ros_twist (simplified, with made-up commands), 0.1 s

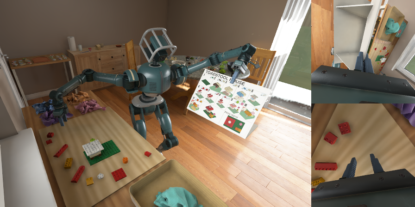R 68 -713 97, 0 0 -100, -92 39 0, 41. L 541 279 430, 13 -48 -87, 24 -83 50, 3. Base. Camera 1205 -594 828, -77 40 -50, 44 90 3

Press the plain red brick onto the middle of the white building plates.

right_twist: {linear: {x: 0.002, y: -0.133, z: -0.021}, angular: {x: 0.00, y: 0.00, z: 0.00}}
right_gripper: {position: 0.041}
left_twist: {linear: {x: 0.000, y: 0.000, z: 0.000}, angular: {x: 0.00, y: 0.00, z: 0.00}}
left_gripper: {position: 0.000}
cmd_vel: {linear: {x: 0.000, y: 0.000}, angular: {z: 0.00}}
